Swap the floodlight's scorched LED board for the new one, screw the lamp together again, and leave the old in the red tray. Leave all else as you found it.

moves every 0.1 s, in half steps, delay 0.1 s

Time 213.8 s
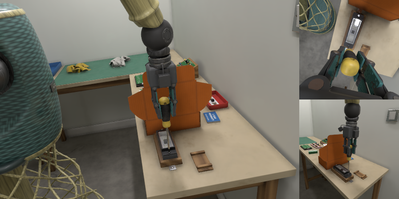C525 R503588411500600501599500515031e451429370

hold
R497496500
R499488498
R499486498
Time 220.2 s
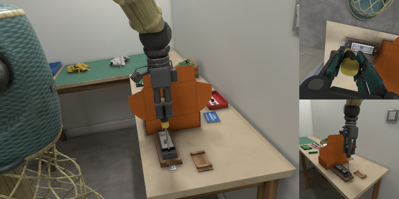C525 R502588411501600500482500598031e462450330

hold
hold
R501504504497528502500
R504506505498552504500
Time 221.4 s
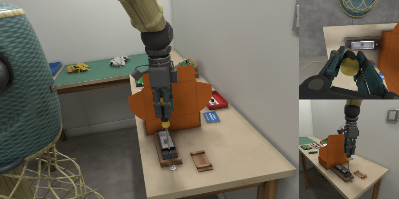C525 R502588411499600500526500597031e461444339

hold
R502506499
R501506502500502500500
R503506500500494500500
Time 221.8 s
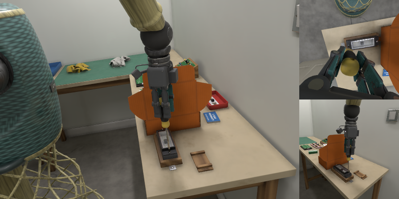C525 R502588411500600500532500595031e460442341

R504504499500486500500
R505498496502482499500e503512478
R506486498500482497500
R502466503500478497500
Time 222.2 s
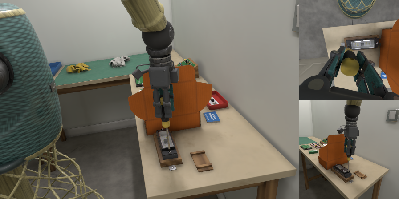C525 R503588411499600500524501597031e461444338

R499454511499468498500e484502467
R496470521500440500500e504522463
R497490528500412500500e527540466
R495500532500400500500e536548469
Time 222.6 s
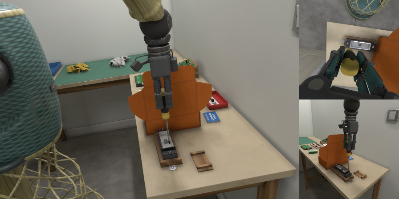C525 R503581413500600499494501600031e460446332

R493502533501398502500e534548473
R492500532503398500500e534548475
R494500531504396499500e533548477
R494502528504396499500e529548479
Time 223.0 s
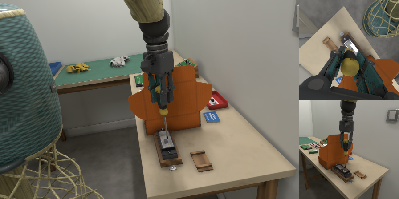C525 R501581420500600500426500567031e467456326

R494504528503398498500e529548482
R492502529503398498500e530544486
R492500529503396498500e528542490
R492500529505396496500e525540493
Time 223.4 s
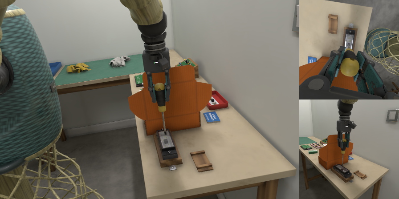C525 R500581427500600502400500493031e474467323

R494500528505398496500e525538496
R494500531502398496500e527536502
R492498532502398496500e526534507
R493498533502396496500e526530510
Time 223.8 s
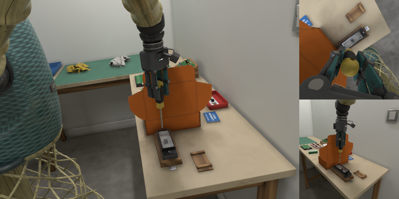C525 R498582433499600504435502424031e480475322

R495498532501398494500e526528513
R494502531502408496500e524526514
R493508526502422496500e521524514
R496516518500452497500e517520512
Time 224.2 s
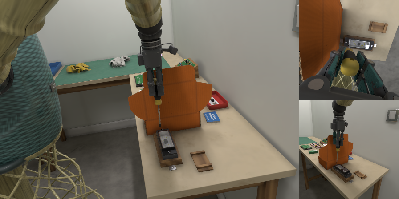C525 R497582440499600504505504400031e486481325

R499522508500480500500
R500514503500494500500
hold
hold
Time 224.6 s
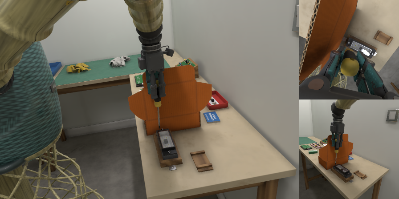C525 R497585442499600504528504404031e489484328

hold
R500500500
R504500502502500499500
R505500503
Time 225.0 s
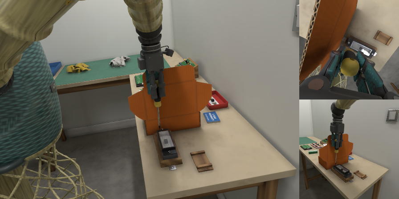C525 R497585442499600504528504404031e489484328

R507502505
R509502505
R508504504
R505506503
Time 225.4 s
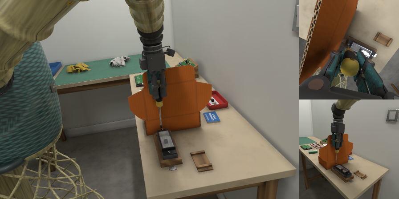C525 R498586443500600505528505404031e489485328

R502508503
R500508503
R498508501
R498510501
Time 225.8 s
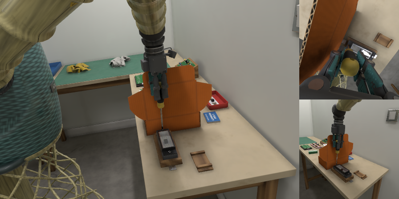C525 R499587444499600504528504404031e490485329

R500500500
hold
hold
hold
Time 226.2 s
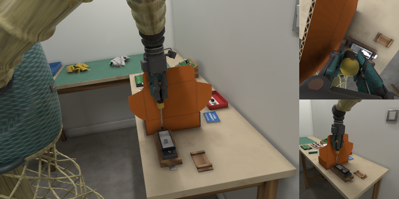C525 R499588444499600505528505404031e490485329

hold
hold
hold
R498502501
R498504501
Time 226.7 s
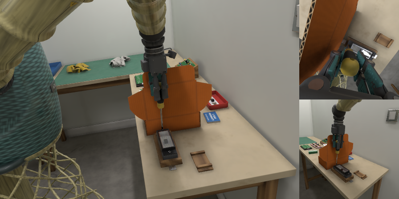C525 R499588444500600505528505404031e490485329

R498506501501512502500
R500506500501526502500
R497506500501544504500
R497506500501560504500
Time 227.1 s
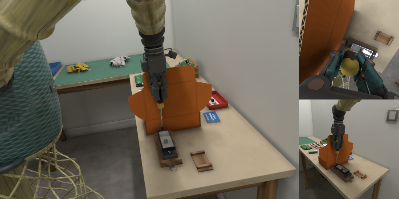C525 R499588443500600505519505402031e489484330

R497506500501568504500
R497506500501570504500
R497506500501568504500
R497506500501568504500
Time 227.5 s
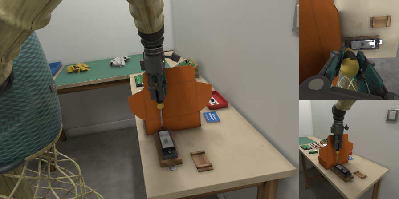C525 R499588443500600505470505405031e487478332

R497506502499570506500
R497506502499570506500
R496506501501568504500
R496506501501568504500
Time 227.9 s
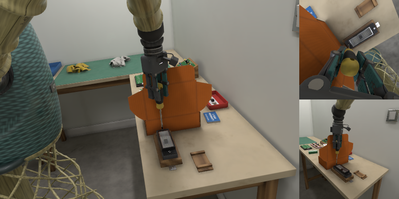C525 R498588443500600505426503432031e484471336

R497506502501570504500
R497506502499570506500
R497506502499568506500
R497506502499568506500
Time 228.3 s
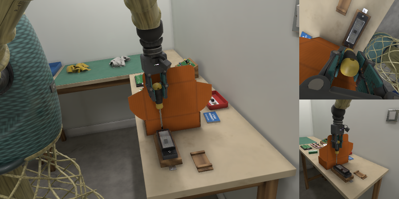C525 R498588443500600505402501479031e481463342

R496506501499570506500
R497506502499568506500
R497506502499568506500
R497506502499570506500
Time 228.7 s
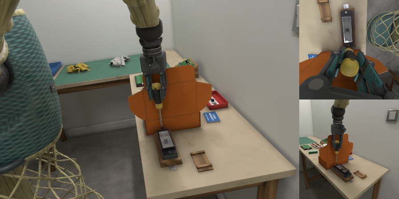C525 R498588443500600505405499530031e476454350

R497506502501570507500
R497506502501570507500
R497508502501568507500
R497506502499568506500
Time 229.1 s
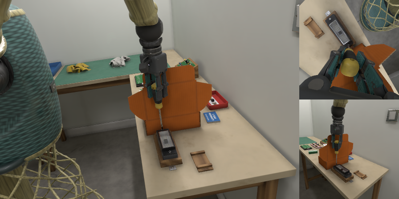C525 R498588444500600505433496574031e470445360

R497506502499568506500
R500506503501570507500
R500506503501570507500
R500508503499570506500
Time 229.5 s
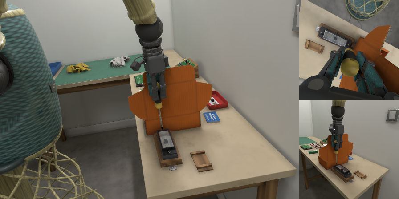C525 R498588444500600505479495598031e464438371

R498506501499568506500
R500506503499568506500
R501506502499570506500
R500506500499570506500
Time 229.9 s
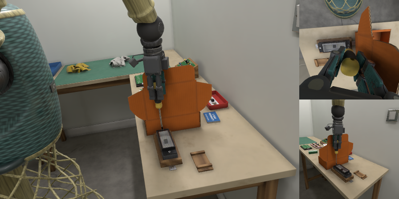C525 R498588444500600505531495595031e458433383

R500506500498570504500
R500506500498568504500
R500506500498568504500
R502506499497570505500
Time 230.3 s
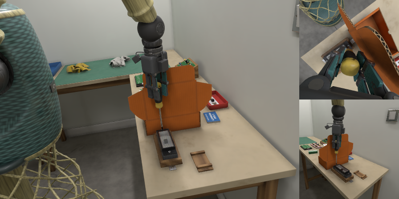C525 R498588445499600506574496567031e452430393

R502506499495570504500
R500506497495566504500
R499506498497542502500
R498506497497516502500
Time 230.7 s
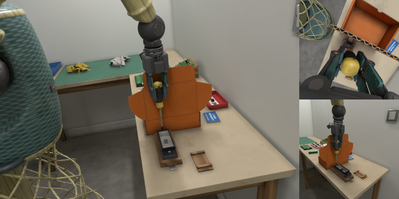C525 R499587445500600507598499521031e447428403

hold
hold
R499494498498500501500
R499488498496500501500
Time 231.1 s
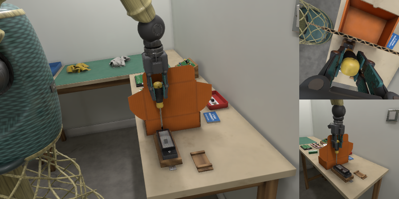C525 R499587444500600507599499514031e446428404

hold
R498496501500492500500
R500498500500456497500
R502500499501416494500
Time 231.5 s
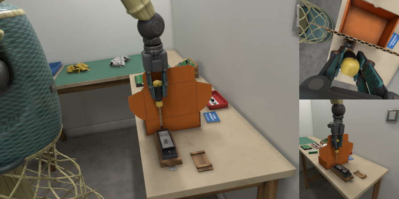C525 R499586444499600505599500517031e444428405

R502500499501400494500e541512426
R500500500502398496500
R502500499502398496500
R502500499501398494500
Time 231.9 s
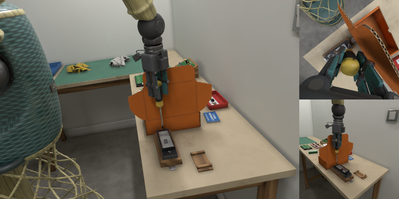C525 R499586444499600505564497577031e452430391

R500500500502398493500e540528425
R498500501502398493500
R500500500501398494500e545538421
R502500499501396494500
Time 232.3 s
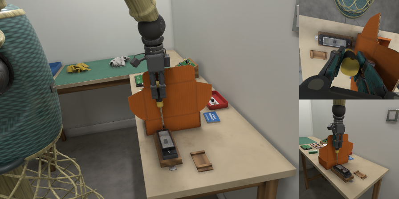C525 R499586444500600505490495599031e461435375

R502500499501398494500
R500500500501398494500e539550431
R498500501502398493500
R500500500502398493500e539556436
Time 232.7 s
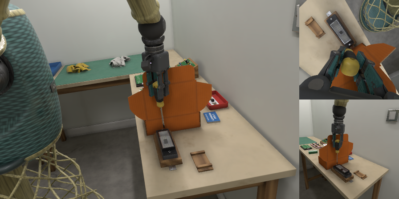C525 R499586444499600505421496562031e470446358

R502500499501398494500
R502500499501396494500e531554450
R500500500501396494500e528554455
R500500500501398494500
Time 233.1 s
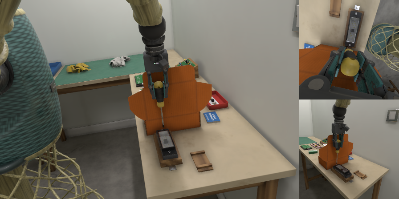C525 R499586444499600505401500486031e478458346

R500500500502398493500e521548465
R500500500502398493500e520548467
R500500500499398493500e519546469
R498500501499396493500
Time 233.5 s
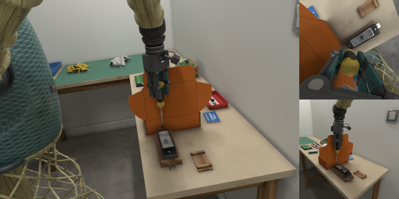C525 R499586444499600505440504420031e483468337

R498500501501396494500e517542476
R500498500501404494500
R502500499502434496500
R498500501502468499500
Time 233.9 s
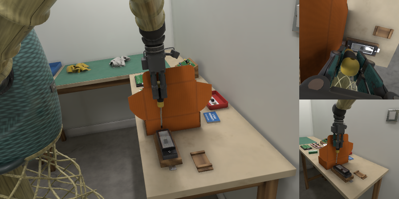C525 R499586443500600505513505401031e487477332

hold
R498498501499498498500
R500500500
Re503508498
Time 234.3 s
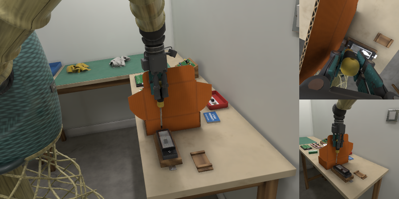C525 R499586444500600505528505404031e487478332

hold
hold
hold
R498502501
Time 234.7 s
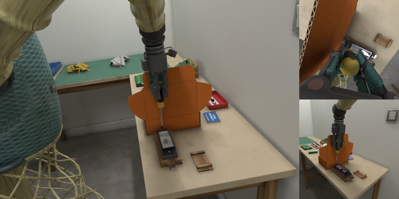C525 R499587443500600505528505404031e487479331

R501510502
R501514502
R500508500501512502500
R497506500500528503500
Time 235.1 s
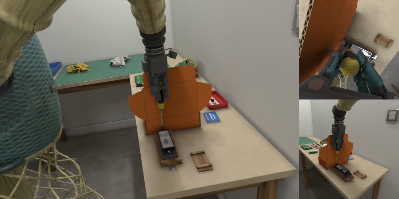C525 R500588444500600505527505404031e488480332

R496506498500546503500
R496506498499558506500e493484508
R496506498499564506500
R496506498499566506500e493482511
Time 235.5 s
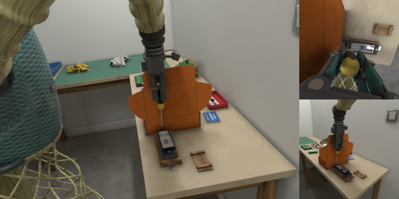C525 R499588443500600505490505401031e486476333

R496506498499564506500
R496506498499564506500
R494506499499566506500e492478516
R493506501499566506500
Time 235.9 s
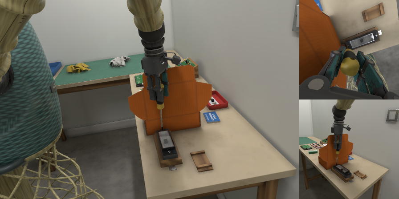C525 R499588442500600505444504417031e484471336

R493506501501566504500
R496506501501564504500e492476519
R496506501499564506500
R496506501501566507500
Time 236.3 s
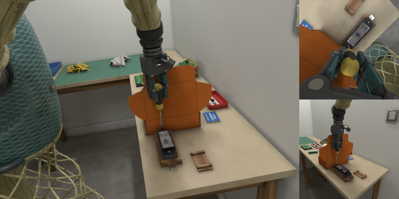C525 R498588442500600505408502460031e481463341

R494506502501566504500e487474526
R492506503501566504500
R495506504499566506500
R498506504501564507500
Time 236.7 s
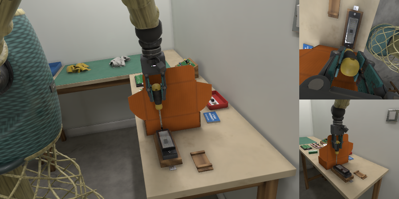C525 R497588442501600505400500503031e478457345

R498506504501564507500e486476531
R495506504501566504500e486474534
R495506504501566504500
R497506505499566506500
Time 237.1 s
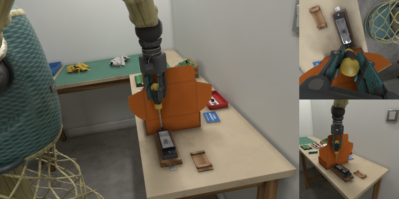C525 R497588443500600505413498550031e474450353

R499506506499566506500
R498506504501564504500e481476541
R498506504501564504500
R498506504501566504500
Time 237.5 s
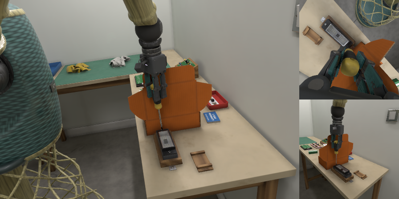C525 R497588444500600505447496585031e469443362

R501506504501566504500
R499506506499566506500e479478547
R501506504501566504500
R500506503501566504500
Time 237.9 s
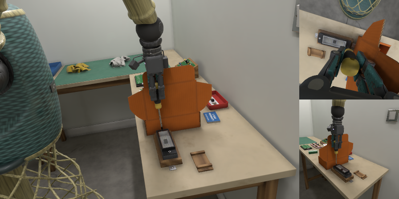C525 R497588444499600505495495600031e463438373

R501506502500566503500e479482547
R502506503500566503500
R501506502500566503500
R501506502500564503500
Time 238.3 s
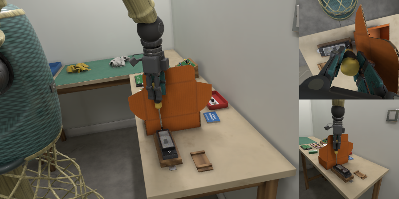C525 R498588445499600505543496590031e458434382

R503506500497566502500
R503506500497566502500
R503506500497566502500e477492551
R502506499497566502500
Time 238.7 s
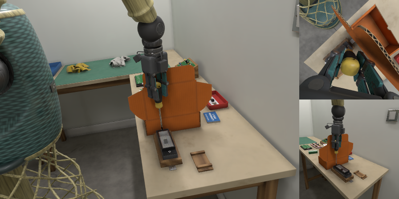C525 R498588445499600506581497559031e453431392

R503506498497566502500
R502506499497560502500
R502506499497538502500
hold
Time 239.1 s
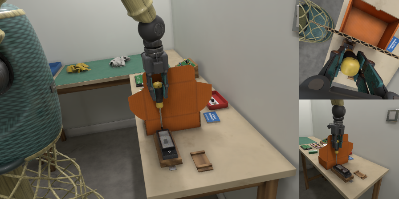C525 R499588445499600507598499517031e448429400

hold
hold
R499496498
R499488498
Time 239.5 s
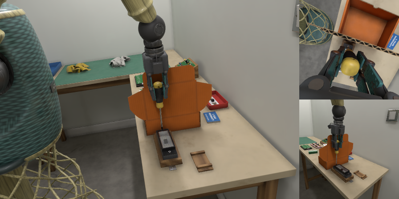C525 R499587445499600507599500515031e447429401

R499486498
R499494498499492498500
R500500500500456497500
R501500502501418494500e534510440
